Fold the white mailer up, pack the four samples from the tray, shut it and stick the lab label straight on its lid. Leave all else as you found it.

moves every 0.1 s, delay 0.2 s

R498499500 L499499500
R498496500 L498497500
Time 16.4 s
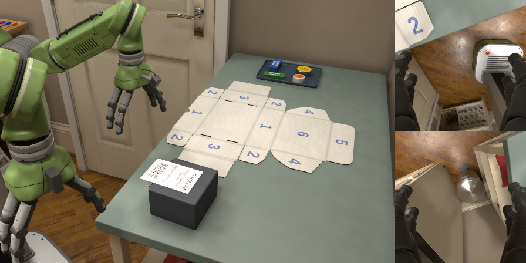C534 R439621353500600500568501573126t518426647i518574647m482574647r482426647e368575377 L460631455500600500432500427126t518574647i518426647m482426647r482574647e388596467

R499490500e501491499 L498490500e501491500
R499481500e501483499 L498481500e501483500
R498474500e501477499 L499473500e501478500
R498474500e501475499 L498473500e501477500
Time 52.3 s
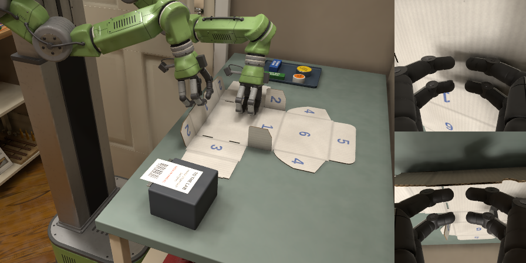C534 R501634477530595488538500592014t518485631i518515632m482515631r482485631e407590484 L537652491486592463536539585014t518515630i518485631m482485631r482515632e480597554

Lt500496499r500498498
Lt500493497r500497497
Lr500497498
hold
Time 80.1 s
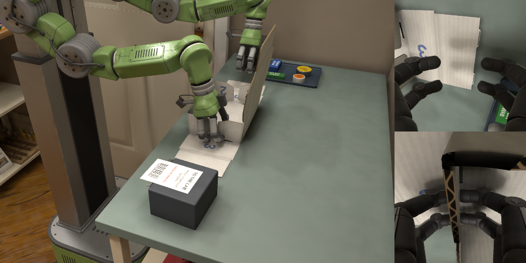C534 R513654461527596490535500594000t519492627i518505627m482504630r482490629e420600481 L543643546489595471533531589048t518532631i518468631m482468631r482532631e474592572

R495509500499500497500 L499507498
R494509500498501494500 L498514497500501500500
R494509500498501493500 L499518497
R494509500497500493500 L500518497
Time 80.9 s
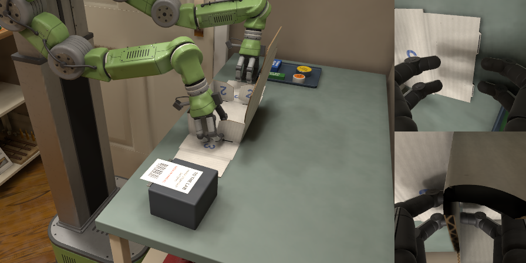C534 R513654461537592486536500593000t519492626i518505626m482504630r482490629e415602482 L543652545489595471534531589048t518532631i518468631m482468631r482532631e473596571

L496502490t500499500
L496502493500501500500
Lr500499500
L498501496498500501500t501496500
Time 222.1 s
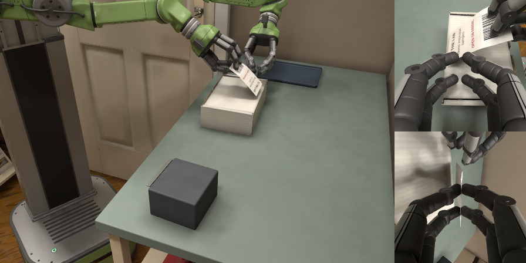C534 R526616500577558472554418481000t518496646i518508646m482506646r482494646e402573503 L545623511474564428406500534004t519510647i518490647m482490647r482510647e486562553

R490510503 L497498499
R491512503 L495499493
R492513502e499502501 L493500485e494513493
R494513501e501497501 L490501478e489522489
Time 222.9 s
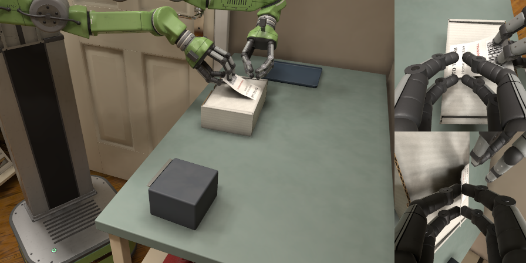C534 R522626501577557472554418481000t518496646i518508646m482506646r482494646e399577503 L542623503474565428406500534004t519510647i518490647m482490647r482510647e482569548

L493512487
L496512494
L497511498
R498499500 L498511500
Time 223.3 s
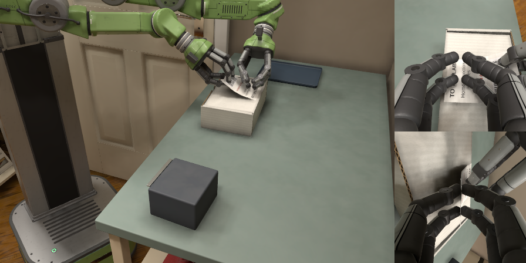C534 R522626501577557473554418481000t518496646i518508646m482506646r482494646e398576503 L539627494474564428406500534004t519510647i518490647m482490647r482510647e478575544

L498509501
L497509501
hold
Lm500497501
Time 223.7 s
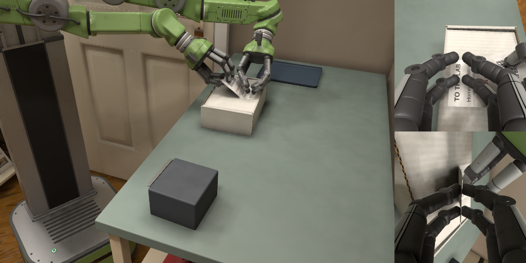C534 R522627501577557473554418481000t518496646i518508646m482506646r482494646e399576503 L539630493474564428406501534004t519510647i518490647m482492646r482510646e479576544

hold
Rt500504498i500494497m500492496r500505498 Lm500496502
R499497500t500501499i500498499m500497499r500502499
R500496500t500499500i500501500m500501500r500499500 Lm500495502
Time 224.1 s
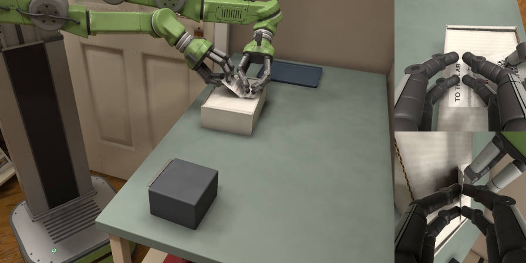C534 R522627501577557473554418481000t518495646i518508646m482506646r482494646e399576503 L539630493474564427406500534004t519510647i518490647m482492645r482511646e479576544

Ri500502500r500499500
Rt500499500i500503501m500502500r500498500 Lm500494503r500498501
Rt500498499i500503500m500503500r500498499
Rt500494499i500506500m500506500r500494499 Lm500494503
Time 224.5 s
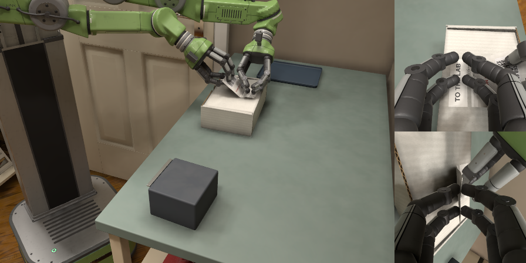C534 R522626501577557473554418481000t518493647i518509645m482507646r482492646e399576503 L539630493474564428406500534004t519510647i518490647m482492646r482511646e479576544

R499499500t500487499i500512500m500511500r500487499 L497509501m500493503
Rt500494500i500503501m500503500r500495500
R499497499t500492499i500506501m500506500r500492500
R500495499t500490499i500509501m500509500r500489500 Lm500492503
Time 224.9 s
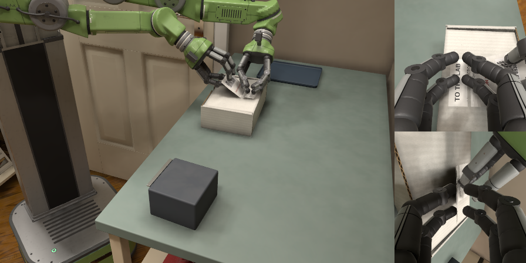C534 R522626501577557472554418481013t518486646i518515646m482512646r482485646e399576503 L539630493474564428406500534004t519510647i518490647m482492646r482510647e479576544

Rt500486498i500511500m500512500r500485499 Lr500498500
Rt500489499i500508500r500487499
Rt500494499i500507500r500491499 Lm500492503
Rt500495500i500503501m500499500r500496499 Lt500501500m500491503
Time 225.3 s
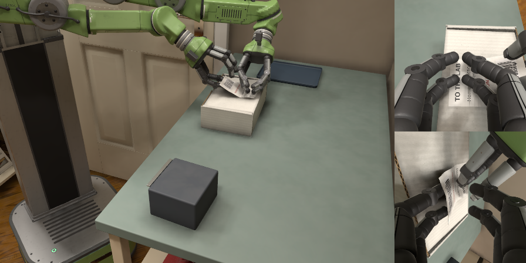C534 R522625501577557472554418481034t518472646i518521646m482522646r482472647e399576503 L539630493474564428406500534003t519509647i518490647m482492646r482510647e479576544

Rt500504500i500497500m500492499r500508499
R497499501t500509499i500493499m500488497r500515498
R495500502i500492498r500513498 Lt500502500m500491503r500498499
R492501503t500507499i500492498m500493498r500510498 Lt500501500m500491503r500498499
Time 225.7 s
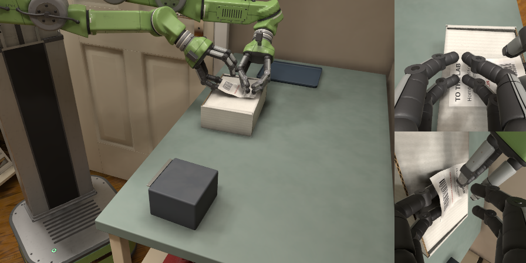C534 R522625501577557472554418481041t518465646i518522645m482524646r482466646e399576503 L539630493474564428406500534003t519509646i518490647m482491646r482511647e480576544

R490498504t500505500m500496500 Lm500490504
R488497505t500503500i500498501m500499501r500503499 Lt500499500r500496499
R486496506r500502499 Lm500489504
R485498505t500498501i500513503m500512502r500495501 Lr500495499
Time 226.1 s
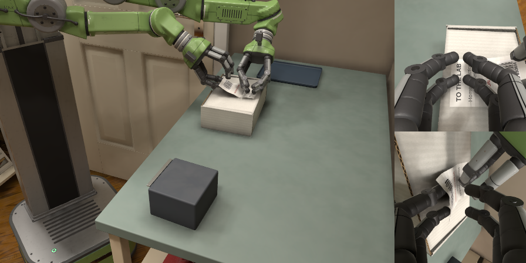C534 R520626501578557472554418481023t518475646i518513644m482514644r482477646e397577503 L539630493474564428406500534005t519511646i518490647m482492646r482512647e479576544

R487499504t500497501i500514502m500513502r500494502 Lm500490504r500498500
R486499504 Lr500501501
R485498505 Lr500502501
R490499503
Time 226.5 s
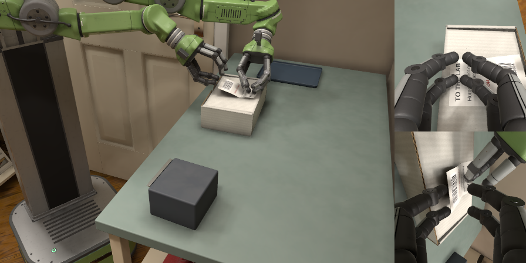C534 R514624504577557473554418481030t518475646i518521646m482521646r482476646e392580503 L539630493475564427406501534004t519510646i518490647m482490646r482508646e479576544

Rr500499500 Lm500489504r500502500
R500500500 Lr500503500
Lr500503501
R499500500
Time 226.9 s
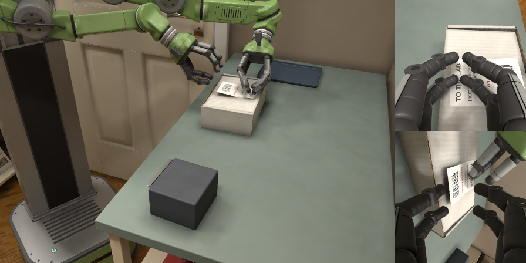C534 R510624505577557473554418481037t518473646i518527647m482526647r482474647e388582503 L539630493475564427406501534004t519510646i518490647m482490646r482508646e479576544

R491499498500500501500 Lm500489505r500502501
R482497493501500502500 L496508501
R476495481502500504500 L496501501m500488505
R475491467502500506500 L494494501r500502501
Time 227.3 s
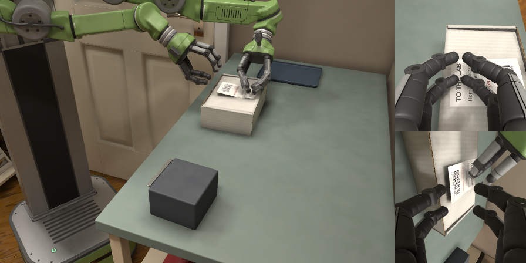C534 R508624505577558473555419481038t518473646i518527647m482526647r482473647e386582503 L539630493475564427406501534004t519510646i518490647m482491646r482509646e479576544

R476490459502500508500 L482492504r500500501
R477489456502500508500 L471493508m500496501r500499500
R476489456502500508500 L471500509m500507497
R476489457502500508500 L482505506m500509496
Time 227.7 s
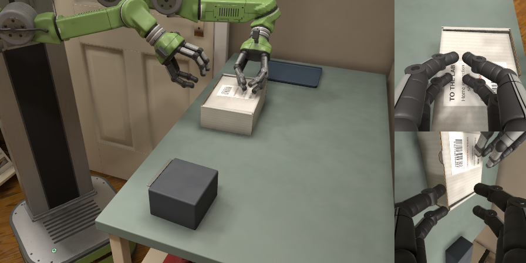C534 R498621492571565475562424478038t518473646i518527647m482526647r482473647e377584497 L535628495474564428406500534004t519510646i518490647m482480651r482511647e476577545

R481491463502501507500 L492509503m500508496
R487495471502501506500 L498510501
R493498484
R497499494 Lm500501501
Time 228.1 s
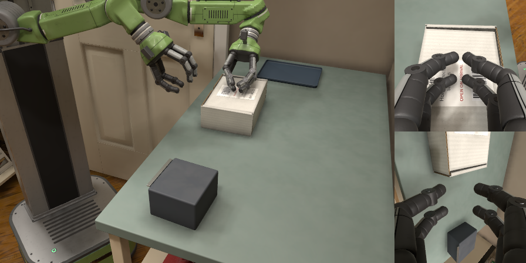C534 R489617476565573477569431476038t518473646i518527647m482527647r482473647e372581491 L529630497474564428406500534004t519510646i518490647m482489647r482510647e468581546

L498499501
L497493502
L491492503501504503500
L484493505502507505500
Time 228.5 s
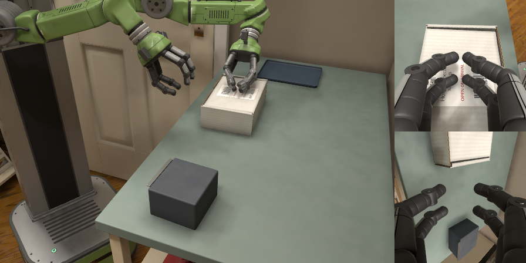C534 R488617473563574478570433475038t518473646i518527647m482527647r482473647e372581489 L529630497474564428406500534004t519510646i518490647m482490647r482510647e469580546

L479496505503509507500
L478498506502509507500e506493498
R498499500 L484501504501506505500e503500499
Re501497500 L489507503e499508500
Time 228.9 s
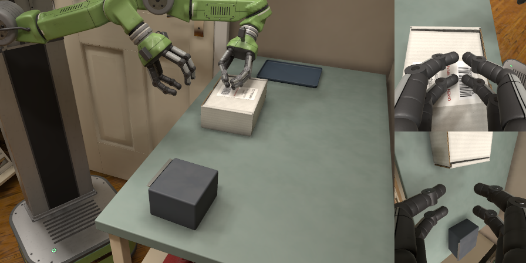C534 R488617474563574478570433475038t518473646i518527647m482527647r482473647e372581489 L523628499463564433410492542004t519510646i518490647m482490647r482510647e469577546

L494510502e499508500
Re501497500 L497509501e501507500
L498506501m500499500
hold
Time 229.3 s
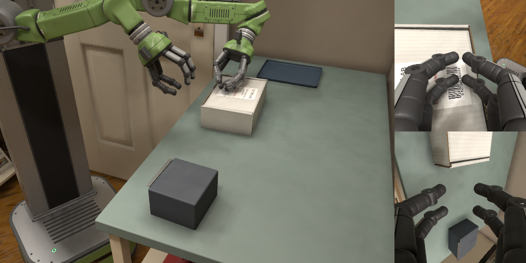C534 R488617473563574478570433475038t518473646i518527647m482527647r482473647e372580489 L520630500459563434412489545004t519510646i518490647m482491646r482510647e469579546

hold
Lm500497501
hold
Lm500496502
hold
Lm500495503
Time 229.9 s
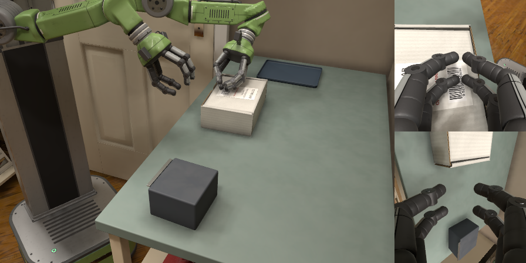C534 R488617473563574478570433475038t518473646i518527647m482527647r482473647e372580489 L520630500459563434412490545004t519510646i518490647m482492645r482510647e469579546

hold
R499499500 Lm500495503
Lm500494503
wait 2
Rt500496500i500504500m500504500r500497500 L498497502t500506500i500494500m500487503r500505500
L499487504t500511500i500489500m500479503r500511500
Rr500497500 L506473514t500516500i500484500m500473501r500516500
L512463526t500516500i500484500m500484499r500517500e514474511
